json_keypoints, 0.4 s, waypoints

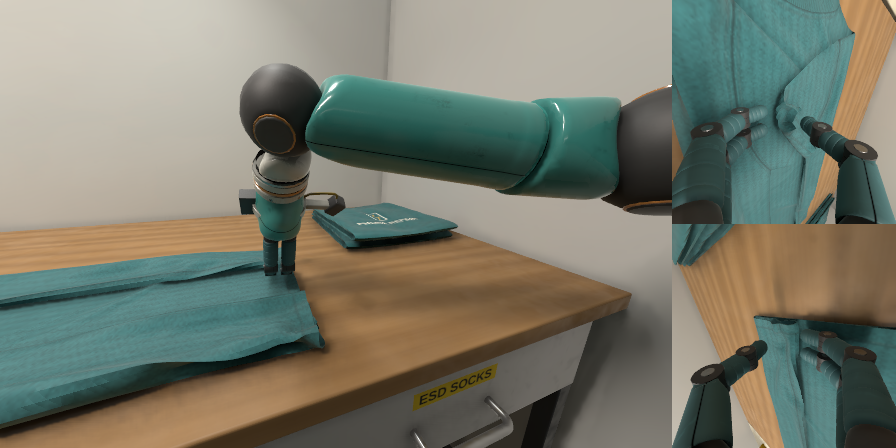R 557 95 43, 61 22 -76, -74 -18 -65, 36, tips 0 -27 146, 12 26 147, -12 26 147. L 293 536 48, 60 22 -77, 72 26 64, 36, tips 0 27 145, 12 -26 146, -12 -26 146. Base. Head 0 15. Camera 192 0 183, 97 0 -26, 0 -100 0
{"right": {"points": [483.7, 68.8, 134.4, 577.7, 100.3, 61.1, 536.0, 90.3, 24.8], "thumb": [0.0, -27.3, 145.8], "index": [11.5, 26.1, 146.9], "middle": [-11.5, 26.1, 146.8]}, "left": {"points": [220.8, 510.2, 140.0, 313.4, 543.2, 65.8, 273.1, 528.8, 30.0], "thumb": [0.0, 27.1, 145.4], "index": [11.5, -25.9, 146.4], "middle": [-11.5, -25.7, 146.4]}, "base": [0.0, 0.0, 0.000], "head": [-0.001, 0.263]}

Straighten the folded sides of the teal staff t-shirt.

{"right": {"points": [467.5, 62.5, 144.2, 560.8, 94.0, 70.2, 518.7, 83.9, 34.2], "thumb": [0.0, -27.4, 145.8], "index": [11.5, 26.2, 146.8], "middle": [-11.5, 26.5, 146.7]}, "left": {"points": [213.8, 507.2, 144.7, 305.6, 540.2, 69.6, 264.9, 525.8, 34.2], "thumb": [0.0, 27.2, 145.4], "index": [11.5, -26.4, 146.4]}, "base": [-0.1, -0.2, 0.000]}
